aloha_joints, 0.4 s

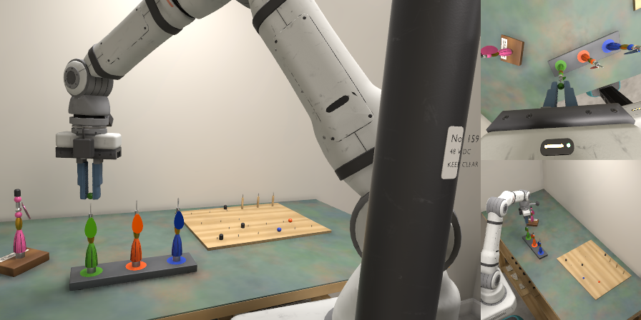R joints -42 30 92 0 59 57, 478 381 191, 0 0 -100, -25 -97 0, 13. Torso joints 496. Base. Camera -245 342 376, 92 -36 -15, -35 -93 6
[-0.740, 0.516, 1.604, -0.001, 1.022, 0.994, 0.12, 0.496, 0.000, 0.000, 0.000]

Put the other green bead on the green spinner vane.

[-0.742, 0.534, 1.621, -0.001, 0.988, 0.996, 0.00, 0.496, 0.000, 0.000, 0.000]
